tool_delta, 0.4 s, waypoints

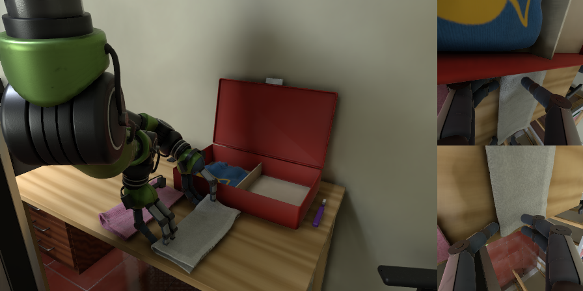R -132 494 597, 42 87 -25, 75 -49 -44, 37, tips 0 -28 146, 12 26 147, -12 26 147. L -31 493 774, 39 89 -22, 77 -45 -45, 36, tips 0 27 146, 12 -26 147, -12 -26 147. Base. Camera 527, 1 39 92, 100 -2 0

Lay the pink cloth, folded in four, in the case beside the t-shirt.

R500505467509501494504t500498500i500503500m500503500 L490497452506500514506t500503500i500496500m500496500 B500500500
